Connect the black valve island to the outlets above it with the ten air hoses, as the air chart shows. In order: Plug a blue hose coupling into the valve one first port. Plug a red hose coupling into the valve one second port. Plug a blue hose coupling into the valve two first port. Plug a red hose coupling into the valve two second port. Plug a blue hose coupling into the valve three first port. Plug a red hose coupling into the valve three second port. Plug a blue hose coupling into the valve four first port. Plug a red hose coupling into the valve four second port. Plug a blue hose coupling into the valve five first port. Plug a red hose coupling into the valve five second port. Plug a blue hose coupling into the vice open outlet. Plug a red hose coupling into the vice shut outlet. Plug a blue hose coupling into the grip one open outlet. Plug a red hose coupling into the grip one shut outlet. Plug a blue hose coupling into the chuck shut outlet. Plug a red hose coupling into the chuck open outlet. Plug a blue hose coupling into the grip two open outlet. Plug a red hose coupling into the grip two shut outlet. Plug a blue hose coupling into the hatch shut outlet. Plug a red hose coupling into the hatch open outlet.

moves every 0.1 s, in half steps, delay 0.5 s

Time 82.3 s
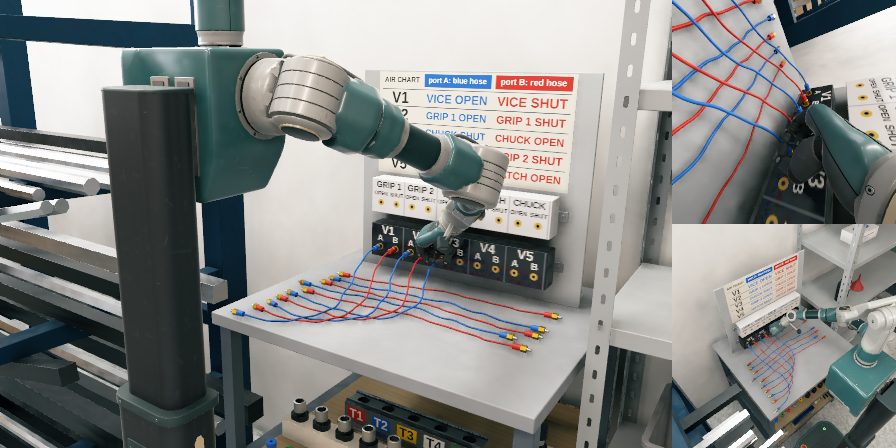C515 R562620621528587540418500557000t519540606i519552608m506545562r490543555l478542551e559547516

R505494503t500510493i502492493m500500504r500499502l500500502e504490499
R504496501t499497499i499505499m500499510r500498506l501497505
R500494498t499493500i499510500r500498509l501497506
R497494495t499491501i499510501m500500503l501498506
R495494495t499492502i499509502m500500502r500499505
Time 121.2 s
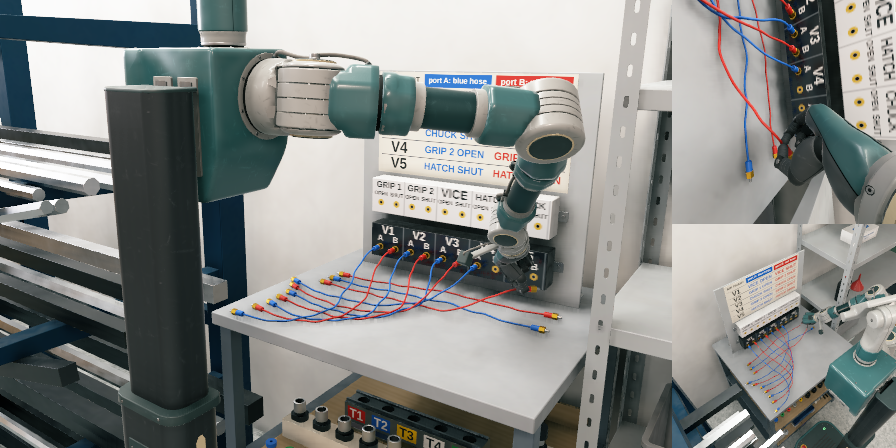C515 R599618570549587507487499599000t518538607i519551608m507545562r490543556l478542550e575520482

R471500526500464500500
R470504527500464498500
R472506530500464498500
R473510532500464500500
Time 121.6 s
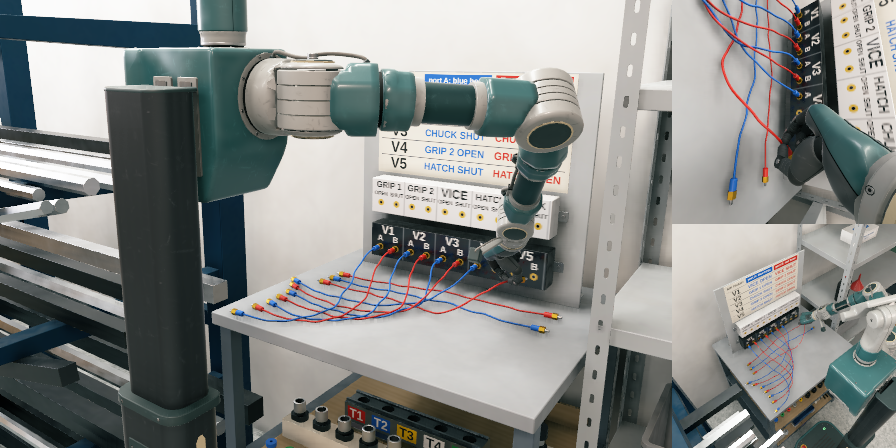C515 R595616576545587520461499592000t518538607i519551608m507545562r490543556l478542550e575517486

R477512535500466500500e489532543
R488514540500476500500e486538540
R498514541500488500500
R499508527500494500500
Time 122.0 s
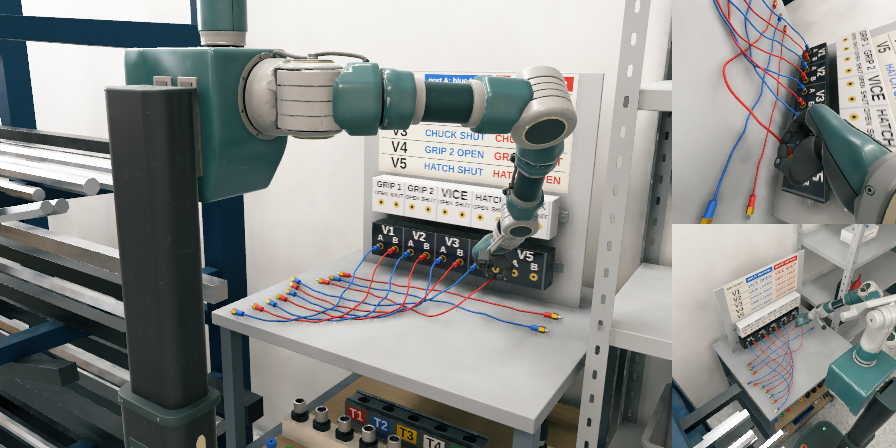C515 R589616583539587531437500578000t518538607i519551608m507545562r490543556l478542550e574517492

hold
hold
R497498497
hold
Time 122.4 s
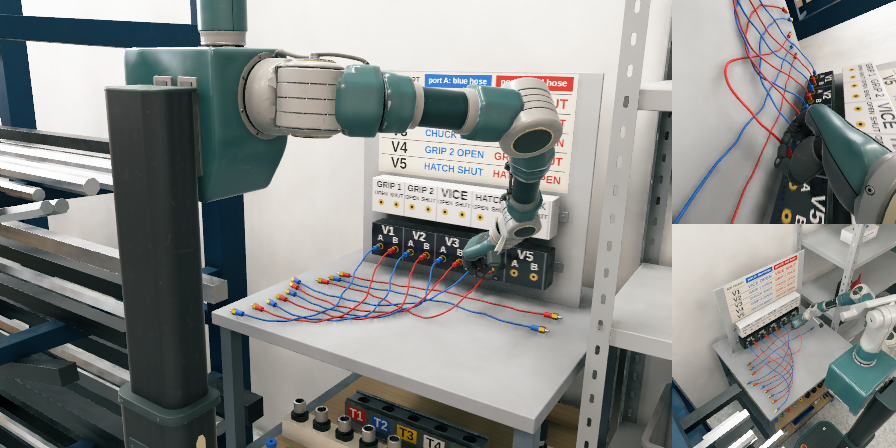C515 R585619591531586540421500561000t518538607i519551608m507545562r490543556l478542550e572522501

hold
hold
hold
hold
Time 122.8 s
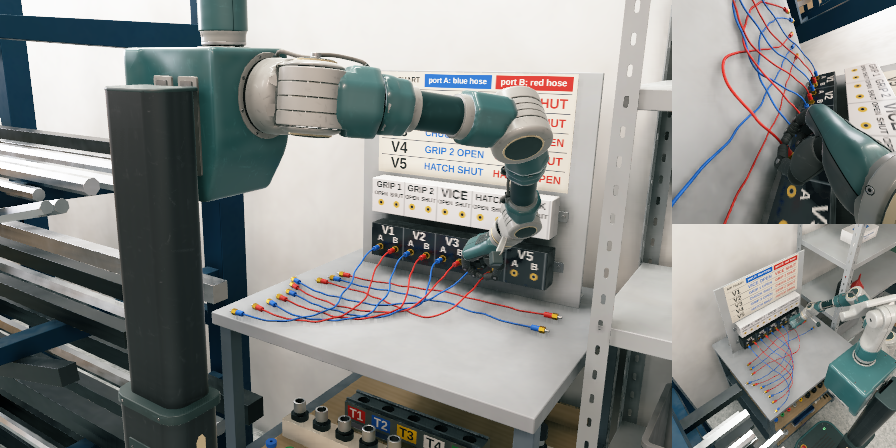C515 R585620594529587540419500559000t518538607i519551608m507545562r490543556l478542550e571524504

hold
hold
hold
hold
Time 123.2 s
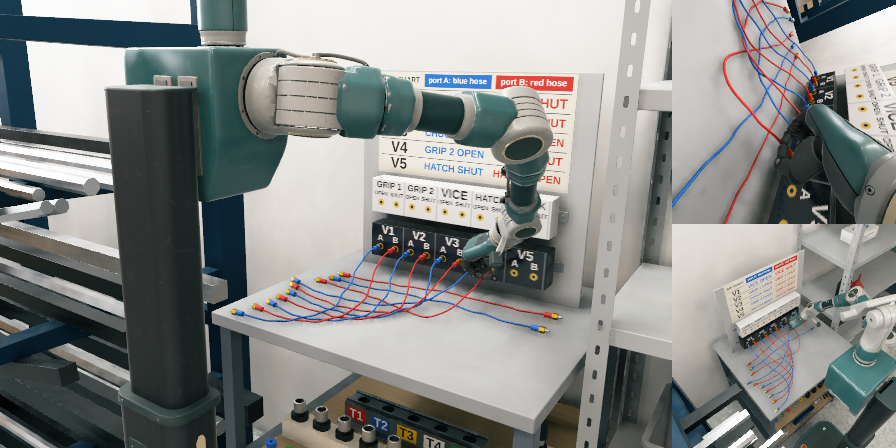C515 R585620595530587540419500559000t518538607i519551608m507545562r490543556l478542550e571524504

hold
hold
hold
hold
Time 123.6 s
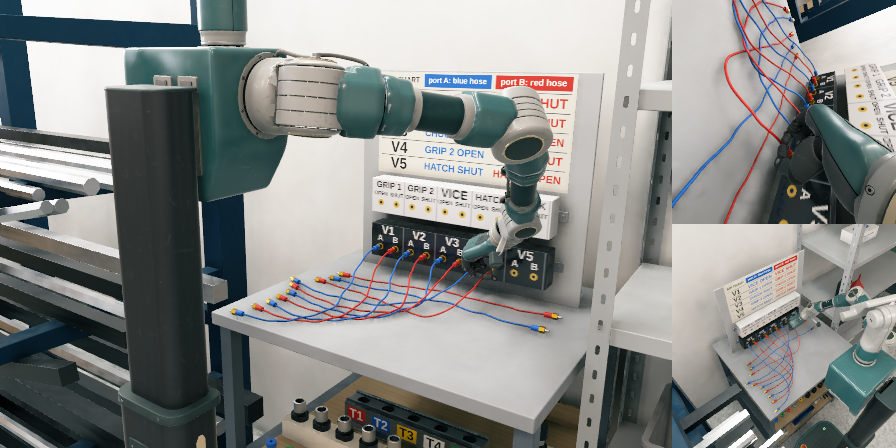C515 R585620594530587540419500559000t518538607i519551608m507545562r490543556l478542550e571524504

hold
hold
hold
hold
